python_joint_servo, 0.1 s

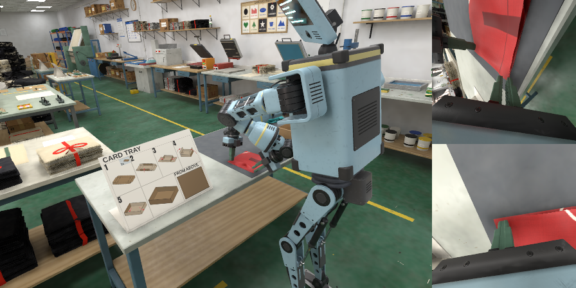R joints 68 -15 -78 45 -116 74 57, 444 149 819, -8 20 -98, -2 -98 -20, 0. L joints 84 4 -146 128 25 -110 63, 261 156 827, 70 25 -67, -69 3 -72, 8. Torso joints 505. Base. Camera -513 1046 1474, 71 -58 -40, -65 -76 -5
right.servo_j([1.194, -0.257, -1.363, 0.784, -2.019, 1.290, 1.002])
right.gripper.move(0.000)
left.servo_j([1.464, 0.072, -2.555, 2.240, 0.437, -1.923, 1.094])
left.gripper.move(0.008)
torso.move(0.505)
base.move(0.000, 0.000, 0.000)

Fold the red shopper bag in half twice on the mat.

right.servo_j([1.193, -0.258, -1.363, 0.782, -2.019, 1.288, 1.000])
left.servo_j([1.505, 0.116, -2.538, 2.307, 0.447, -1.859, 1.073])
left.gripper.move(0.009)
base.move(0.000, 0.000, 0.001)
